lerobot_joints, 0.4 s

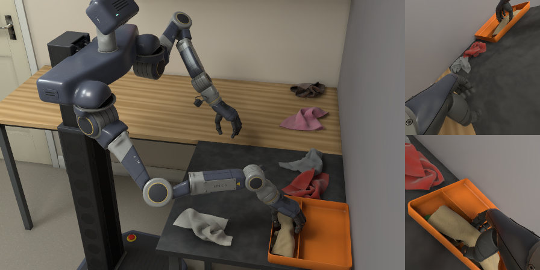R joints 16 54 -53 52 32 -53 12, 689 -121 39, 3 0 -100, 97 23 3, 47, tips 17 15 124, 21 73 126, 4 81 126, -13 79 123, -28 76 109. L joints 82 99 -123 128 33 -35 70, 382 272 112, 2 0 -100, -99 14 -2, 40, tips 15 -20 124, 21 -75 125, 4 -75 125, -12 -75 122, -28 -77 109. Torso joints 571. Base. Camera 761 -1295 1129, -25 81 -54, 96 29 -1
{"right_j1.pos": 16.1, "right_j2.pos": 53.8, "right_j3.pos": -53.2, "right_j4.pos": 51.9, "right_j5.pos": 32.0, "right_j6.pos": -52.8, "right_j7.pos": 12.5, "right_grip.pos": 49, "right_thumb_x.pos": 17.5, "right_thumb_y.pos": 14.8, "right_thumb_z.pos": 124.5, "right_index_x.pos": 21.0, "right_index_y.pos": 73.3, "right_index_z.pos": 125.5, "right_middle_x.pos": 3.7, "right_middle_y.pos": 81.2, "right_middle_z.pos": 126.4, "right_ring_x.pos": -13.3, "right_ring_y.pos": 78.9, "right_ring_z.pos": 122.9, "right_little_x.pos": -27.5, "right_little_y.pos": 76.1, "right_little_z.pos": 109.0, "left_j1.pos": 82.4, "left_j2.pos": 99.2, "left_j3.pos": -123.0, "left_j4.pos": 128.2, "left_j5.pos": 33.0, "left_j6.pos": -35.1, "left_j7.pos": 69.8, "left_grip.pos": 42, "left_thumb_x.pos": 15.0, "left_thumb_y.pos": -19.6, "left_thumb_z.pos": 124.0, "left_index_x.pos": 20.6, "left_index_y.pos": -74.6, "left_index_z.pos": 125.4, "left_middle_x.pos": 3.6, "left_middle_y.pos": -74.8, "left_middle_z.pos": 125.1, "left_ring_x.pos": -12.1, "left_ring_y.pos": -74.7, "left_ring_z.pos": 121.5, "left_little_x.pos": -27.8, "left_little_y.pos": -76.9, "left_little_z.pos": 109.5, "t1.pos": 571.0, "forward.pos": 0.0, "left.pos": 0.0, "turn_left.pos": 0.0}

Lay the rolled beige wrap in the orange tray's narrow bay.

{"right_j1.pos": 17.2, "right_j2.pos": 55.2, "right_j3.pos": -54.0, "right_j4.pos": 54.6, "right_j5.pos": 33.0, "right_j6.pos": -56.0, "right_j7.pos": 13.5, "right_grip.pos": 28, "right_thumb_x.pos": 16.7, "right_thumb_y.pos": 32.4, "right_thumb_z.pos": 121.4, "right_index_x.pos": 21.0, "right_index_y.pos": 65.4, "right_index_z.pos": 124.0, "right_middle_x.pos": 4.3, "right_middle_y.pos": 75.2, "right_middle_z.pos": 124.4, "right_ring_x.pos": -12.2, "right_ring_y.pos": 70.5, "right_ring_z.pos": 121.8, "right_little_x.pos": -27.5, "right_little_y.pos": 72.1, "right_little_z.pos": 109.0, "left_j1.pos": 82.5, "left_j2.pos": 99.3, "left_j3.pos": -123.0, "left_j4.pos": 128.3, "left_j5.pos": 33.1, "left_j6.pos": -35.1, "left_j7.pos": 69.8, "left_grip.pos": 42, "left_thumb_x.pos": 15.1, "left_thumb_y.pos": -19.6, "left_thumb_z.pos": 124.0, "left_index_x.pos": 20.6, "left_index_y.pos": -74.7, "left_index_z.pos": 125.4, "left_middle_x.pos": 4.1, "left_middle_y.pos": -75.3, "left_middle_z.pos": 125.5, "left_ring_x.pos": -12.1, "left_ring_y.pos": -74.7, "left_ring_z.pos": 121.6, "left_little_x.pos": -27.8, "left_little_y.pos": -76.4, "left_little_z.pos": 109.4, "t1.pos": 570.5, "forward.pos": -0.2, "left.pos": 0.0, "turn_left.pos": 0.0}
